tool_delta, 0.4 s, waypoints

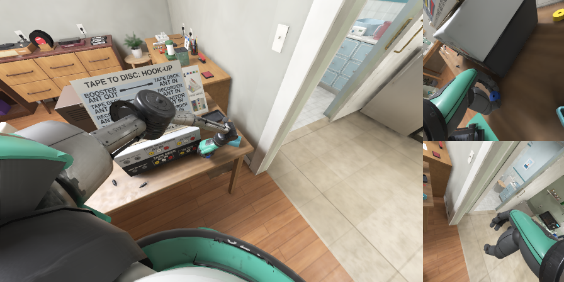R 475 99 62, 5 99 13, 33 -14 93, 44, tips 16 17 125, 24 76 125, 6 76 125, -10 40 66, -21 39 59. L -31 624 426, 0 100 0, 100 0 -6, 20, tips 15 -27 124, 23 -59 125, 6 -65 125, -10 -40 60, -21 -40 54. Base. Head 20 48. Camera 643, -1 77 64, 100 2 0

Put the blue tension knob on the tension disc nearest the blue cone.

R500499500500500500501t500500500i500500500m500500500r500500499l500500500 L496504488500500500486t501488497i499505499m500507498r500499497l500499498 B500500500 E498500
